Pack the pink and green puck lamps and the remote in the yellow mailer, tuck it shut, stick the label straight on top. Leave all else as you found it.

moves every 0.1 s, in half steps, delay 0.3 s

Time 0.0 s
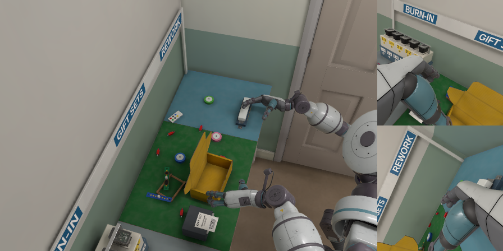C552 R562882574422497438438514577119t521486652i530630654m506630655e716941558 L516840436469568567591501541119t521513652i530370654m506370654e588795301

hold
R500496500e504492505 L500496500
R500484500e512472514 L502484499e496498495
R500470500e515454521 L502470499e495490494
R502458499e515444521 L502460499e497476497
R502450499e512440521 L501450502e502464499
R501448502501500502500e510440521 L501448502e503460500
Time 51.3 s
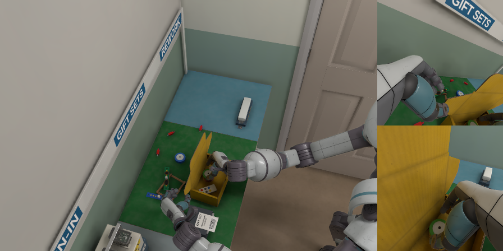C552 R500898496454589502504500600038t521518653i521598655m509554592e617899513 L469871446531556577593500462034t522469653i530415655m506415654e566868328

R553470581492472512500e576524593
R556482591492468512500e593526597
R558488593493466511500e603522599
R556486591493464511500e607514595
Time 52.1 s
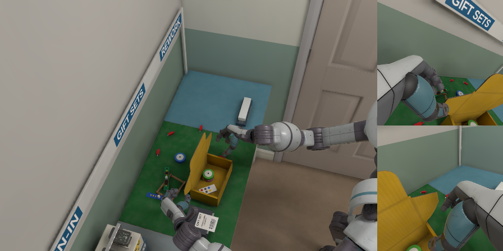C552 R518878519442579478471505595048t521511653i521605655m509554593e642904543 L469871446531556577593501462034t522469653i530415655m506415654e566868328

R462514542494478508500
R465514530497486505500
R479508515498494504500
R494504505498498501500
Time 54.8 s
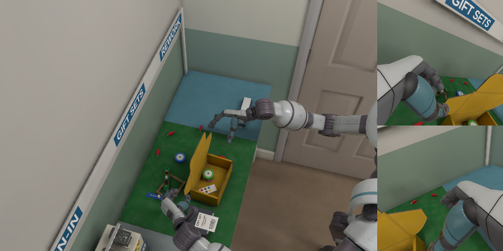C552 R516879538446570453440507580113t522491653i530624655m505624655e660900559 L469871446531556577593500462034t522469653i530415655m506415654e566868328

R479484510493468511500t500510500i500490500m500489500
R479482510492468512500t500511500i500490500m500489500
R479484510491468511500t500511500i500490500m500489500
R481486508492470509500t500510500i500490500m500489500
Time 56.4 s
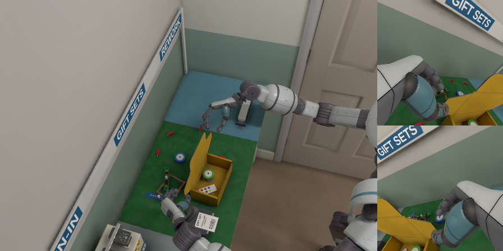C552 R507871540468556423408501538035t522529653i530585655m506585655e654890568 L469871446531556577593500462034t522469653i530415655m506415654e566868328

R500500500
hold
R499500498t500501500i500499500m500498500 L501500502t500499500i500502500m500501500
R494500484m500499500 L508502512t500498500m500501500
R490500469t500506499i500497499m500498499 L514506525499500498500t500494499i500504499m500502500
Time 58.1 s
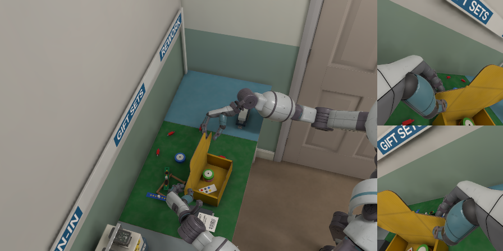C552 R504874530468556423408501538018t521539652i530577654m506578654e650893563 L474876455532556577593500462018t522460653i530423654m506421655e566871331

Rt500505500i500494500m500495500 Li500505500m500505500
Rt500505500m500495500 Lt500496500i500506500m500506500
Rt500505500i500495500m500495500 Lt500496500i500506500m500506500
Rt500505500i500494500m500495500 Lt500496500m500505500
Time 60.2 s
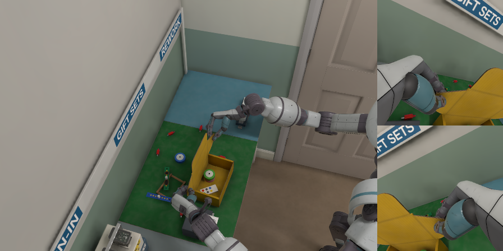C552 R506874529456556430416501554000t522547653i530564654m506566655e655898560 L476876454518556581598499479000t522452653i530435654m506433654e570869323

R518500469502536499500 L532500510500466500500
R516500463500534500500 L533500514502468499500
R513502460500532500500 L535502517502468499500e526566546
R510502460500526500500 L534502521500472500500
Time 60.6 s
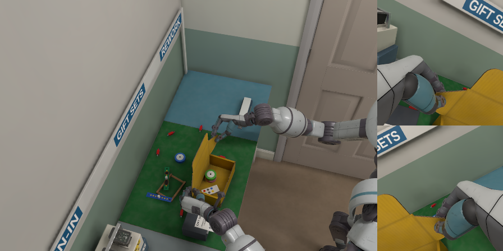C552 R510874526437557447435500576000t521547653i530565655m506566655e659906551 L482876453493556582600500508000t521452652i530434655m506433654e578875321

R508500459500520500500 L532500523500480500500
R505500462500512500500e488512461 L529502525500490500500
R500500463e490504479 L524502525
R498500470t500518494m500498499 L518502524i499514495m500501500
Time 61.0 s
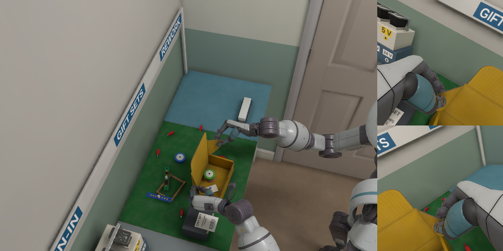C552 R513874520427556461453500588000t522547653i530566655m506564654e657914535 L488875455475556579595500530000t522452652i530433655m506435653e584888329

R497502471499496498500t500513496i500488496m500499499 L517502523t499486496i499511496
R495502470499494498500t499505499i500495499m500499500e494496505 L517504523499506498500t499495499i500505499
R494502468499492498500t499501500i500499500m500499500e494492518 L516504525t499500500i501501500
R493504470499490498500t498501499m500500499e494492515 L515504527500510497500i501502499m500500499
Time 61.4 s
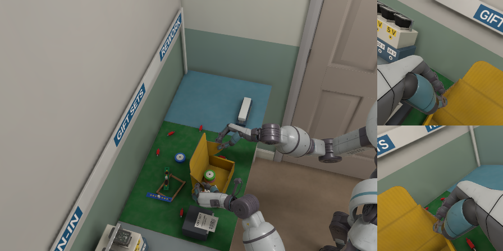C552 R514874515425556466458500591000t524546653i529569656m506563654e655915529 L492875458471556578594500535000t525454653i530430656m506436653e585893334

R492506472499488498500i500497498m500500499e495496510 L511504525500512497500t497497498i501504498m500499499
R491504474500488500500t497504498i500497498m500501499 L508504522500512500500i500507498
R492504475500488500500t497506498i500493498 L508504522500512500500i500511497
R494504481499490498500t497503498i501494497m500504500 Lt497497498i500511496m500496500
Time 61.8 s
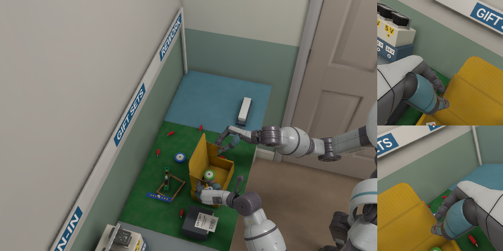C552 R513874511426556464456500590009t526540655i529574657m506564654e654915531 L494875461473556578594500533011t526459655i530421658m506436653e585894336

R498502494t497497499i501503499m500512501 Lt499505500i500496499m500490501
Rt498491499i501507497m500514501 Lt499510501i500490499m500487502
Rt499488500i501513498m500514501 L500500500500502500500t499512500i500487500m500486501
Ri500511497 Lt499508500m500489501
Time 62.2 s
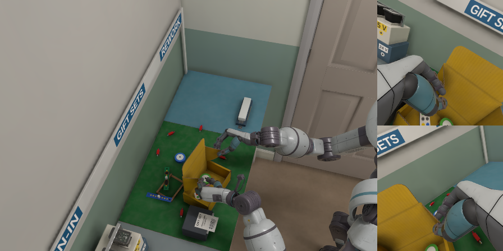C552 R512874507428556460452500588007t523543653i529572655m506567653e654914531 L496876464477556580596500528005t523457653i530430654m506432653e584894337

Rt500496500i500505500m500505500 Lt499503500m500494501
Rt500500501i499500502
R501500502500498500500t500498500i500501502m500504500 L500500497500502500500t500501500i500499500m500499500
R509500511500492500500t500498500i500501501 L499502483500508500500t500503500i500497500m500498500
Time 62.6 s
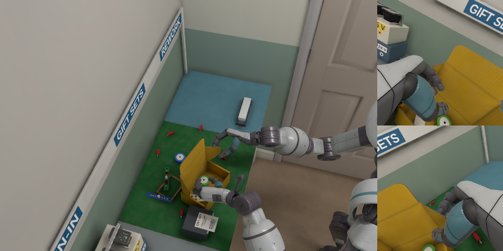C552 R512874507428556459451500587033t521531653i530586652m506583654e654914532 L496876465478556580596500527032t522469653i530416654m506416654e584894336

R518500524500484500500m500502500 L495502470500516500500t500501500i500499500m500499500
R521500537500480500500t500496500i500503500m500503500 L490500461500520500500t500504500i500497500m500496500
R518500545498478501500t500498500i500502500m500502500e538474573 L484500456500522500500t500501500i500499500m500498500e495428426
R510502555498474501500t500495500i500505500m500505500 L470500455500524500500t500505500i500496500m500496500
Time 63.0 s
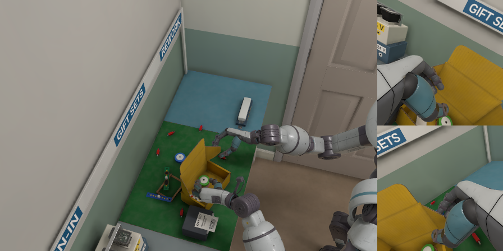C552 R513874508429556458449500586037t521530653i530587655m506587654e655914533 L496876463480556580597500525034t521469653i530415654m506415655e584892334

R502502561500472500500t500499500i500501500m500502500 L460500456500528500500t500501500i500499500m500499500
R492500565500474500500t500496500i500504500m500504500 L451500460499528498500t500504500i500496500m500496500
R483500564499476498500t500498500i500501500m500501500 L443500464500526500500t500501500i500499500m500499500
R474502562499476498500t500495500i500505500m500504500 L437500472500522500500t500504500i500496500m500496500
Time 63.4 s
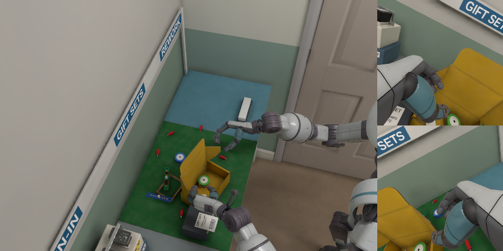C552 R517874518438556445433500575045t521525653i530591655m506591654e663909548 L492876453495556583600500506042t521473653i530411654m506411655e583878319

R465500558498478501500t500495500i500504500m500504500 L435500482500520500500t500506500i500494500m500493500
R458500549498482501500 L434500493500518500500
R456500540500484500500 L439502502500514500500i499495500m500497500
R470500523 L463500503500508500500i499498500
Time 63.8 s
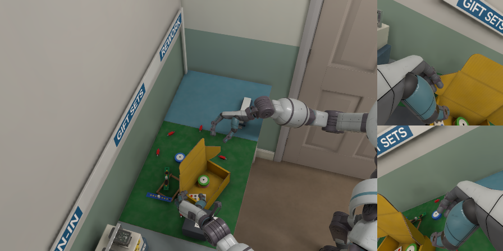C552 R514874529449557436422501563050t521523653i530593655m506593654e665899563 L482876447509556582599500490046t521475653i530409654m506409655e576862312

R489500509
hold
hold
R500500500 L500500500500500500500
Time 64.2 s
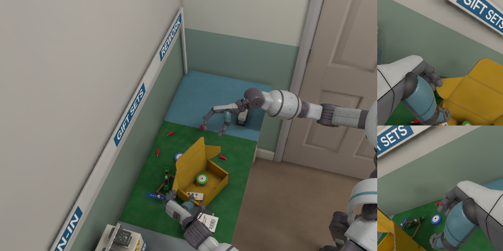C552 R506875538456556430415501553057t521519653i530596655m506597654e659892569 L470876447519556581598499478057t521480653i529403654m506403655e569862319

hold
hold
R498502501 Li501500500
hold
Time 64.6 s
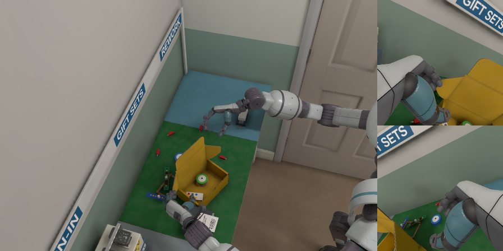C552 R507874538456556430416500554057t521519653i530596655m506597654e659892568 L471876447518556581598499479057t521481653i529403654m506403655e569862319

hold
hold
R505500493500506500500t501503500i500498500m500498500 L490500485t500498500i500501500m500502500
R512500487500512500500t501507500i500495500m500495500 L478498471t500495500i500505500m500506500
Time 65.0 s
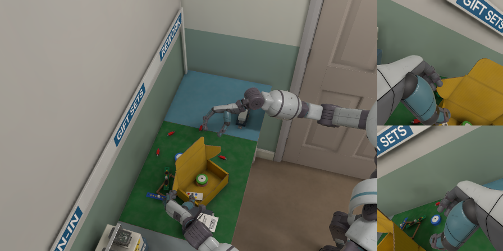C552 R507874538456556430416501554057t521519653i530596655m506597654e659892568 L471876447518556581598499478057t521481653i530403654m506403655e569862319

R520500478500518500500t500510500i500491500m500492500 L461490478499500498500t500491500i500508500m500509500
R525496471500524500500t500504500i500495500m500495500 L449482496497500497500t500490500i500510500m500506500
R530498467500530497500t500503500i500495500m500495500e517540462 L451480510497500497500t500496500i500504500m500506500
R533498467500534497500t500502500i500496500m500496500e512542453 L465482517t500497500i500504500
R534496463499534498500t500503500 L482490510497500500500i500501500
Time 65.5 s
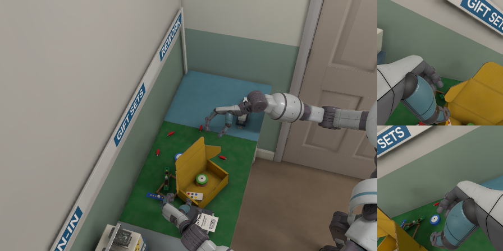C552 R509874535450556434420500560046t521525653i530591655m506592655e661895566 L466875443518556581598499478047t521476653i530408654m506409655e568862320

R534494463500534500500t500499500i500499500m500499500 Lt501492498i499505499m500503499
R534494463502534499500t500504499i500496499m500498499 L499498498t501500500i499500500m500501500
R531496463500534497500t500500501i499500500m500499500 Lt500501500
R526496462500536497500t500501500i500499500e480532430 Li500499501m500499500
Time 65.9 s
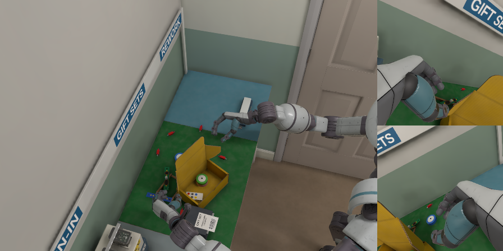C552 R515874529436556447437502578037t521529653i530585655m506586654e664904555 L458872445520557580597497478036t521470653i530414654m506414655e562862327

R522496461500534497500t500505500i500497500m500498500 L500502500
R512492461500532497500t500501500i500501500m500501500
R503492463500528497500m500501500
R495492470502522499500e460500466
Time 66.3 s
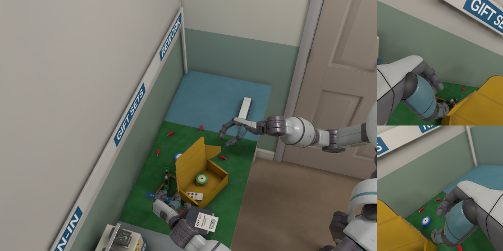C552 R521873522425556465459502591035t521530653i529584654m506585654e662913540 L458871445520557580598497478034t522469653i529414654m506415655e562862327

R496494480502514499500e469492492
R498498491e483494501
R500502497500502497500e493498501
hold
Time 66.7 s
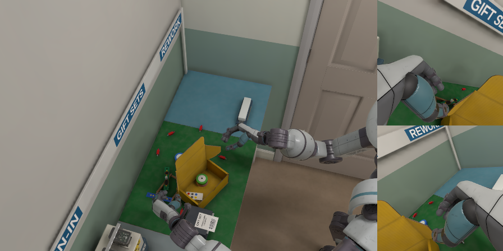C552 R523871515420557481479503598034t521531653i530585654m506585654e654916528 L458871445520557580598497478034t522470653i529415655m506415654e562862327

R499498498500500500500
R497500500t500498500i500502500m500502500 Lt500501500i500498500m500498500
R494502508500494500500t500494500i500505500m500505500 L491504505500506500500t500505500i500495500m500495500
R490504519500486500500t500491500i500508500m500508500 L484504509500510500500t500508500i500491500m500491500
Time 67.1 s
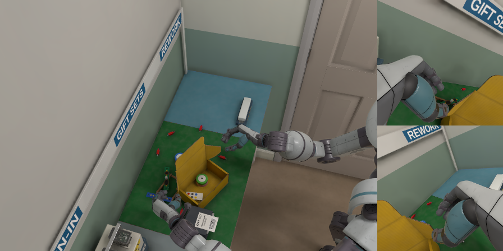C552 R523871514420558484482503598034t521531653i530585654m506586654e652915528 L458871445520557580598497478034t522470653i529415655m506415654e562862327

R483508533498478501500t500490500i500510500m500509500 L489502509500508500500t500510500i500490500m500490500
R478508539498472501500 L494502505500506500500
R476508546498468501500e531474576 L484504509500514500500
R473508549500464503500i500501500e529466583 L469510516500524500500
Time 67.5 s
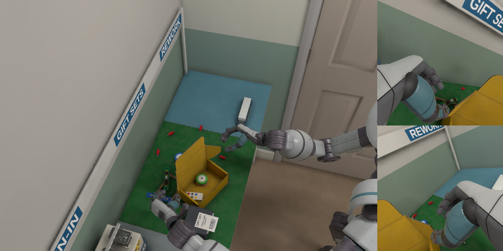C552 R522871515421558481479502598041t521527653i530588654m506589654e653914531 L457872445522557579597497475040t521472653i529412655m506411654e561863330

R469512547498464501500e523464577 L461514528500530500500
R469512537498468501500e515466564 L463516534502532499500
R465508511498474501500 L484512540500528500500
R466510487498478501500 L503510544500522500500
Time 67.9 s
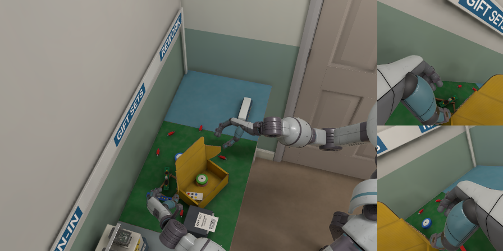C552 R517872523426557465459503591057t521519653i530597654m506596654e659909545 L454872447529557577594497467057t521480653i530403655m506403654e556864338

R467508473500482503500 L514508541500516500500
R474508472500488503500 L516508534500514500500
R485504473498490501500 L515506521498510501500
R497500471500490500500 L515502511500510500500
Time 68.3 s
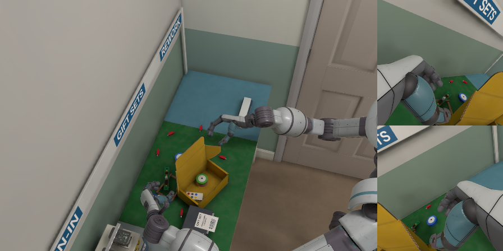C552 R509875527436557448438503579057t521519653i530597654m506597654e658903555 L450876456547556569584497445057t521481653i530403655m506403654e547863356

R498498473500486500500 L521498506500514500500
R494498471498482501500 L523498509500518500500
R489500475498480501500t501500500 L524500513500520500500
R486502475498480501500e486478520 L523502517499520498500
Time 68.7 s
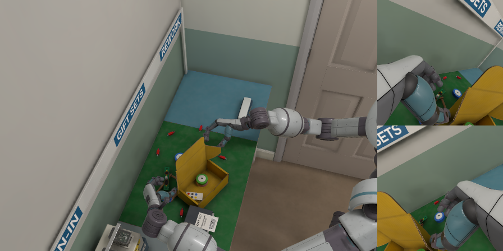C552 R506876521441556443432503573057t521519653i530597654m506597654e655902554 L454877461553556564578497438057t521481653i530403655m506403654e546863361

R483500477500480500500e481476521 L523500517499522498500
R483500477500480500500t501501500i500499500m500499500 L522498520500522500500t500499500i500502500m500502500
R483498477498480501500t501503500i500498500 L521500519500520500500
R485498479497482500500t501507500i500496500m500498500 L518502519502518499500t500498500
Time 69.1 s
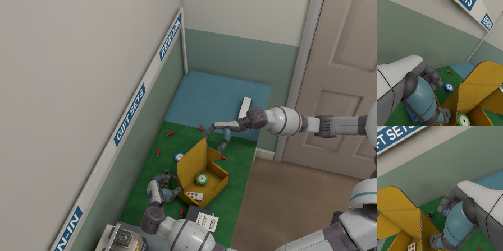C552 R504876515448556435423502564057t521519653i530597654m506597654e653899557 L459877463560556557570497429057t521481653i530403655m506403654e544863365

R490498485500488500500t501513498i500492499m500496499 L512500511500512500500t500498500i500502500
R497500490500492500500t502515498i500490499m500494499 L508500504500508500500t501494500i500504499m500501500
R497500490500492500500t501495500i500502500m500500501 L510498505500508500500t501490499i500507499m500503499
R491500489498492501500t501489502m500502501 L511498509500510500500t500501500i500499500m500501500
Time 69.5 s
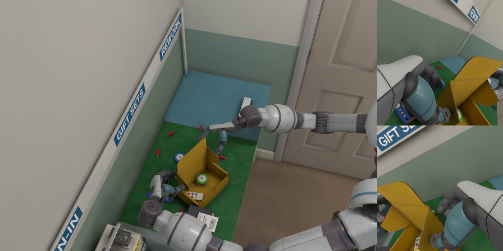C552 R501876509459555427414503550053t521522653i530595655m506596654e648895560 L465877467569555546557498418055t521480653i529405655m506405654e541861372

R492500491498494501500t501486502i500506501 L506500508
Rt501492501 Lt500506501
Rt501495500 Lt501504501
Rt502498500
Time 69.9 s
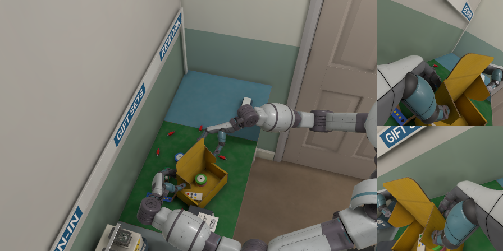C552 R500876507464556425411502545043t521528652i530591654m506592654e646893560 L467877468572555542552498415045t521474653i529410654m506406654e540860375

Rt502500500i500499500
Rt502502500
R499500498500498500500i500498500m500498500 L501500502499502498500t501498500i500502500m500501500
R489500491500490500500t501506500i500496500m500497500 L509500511499510498500i500501500m499500500
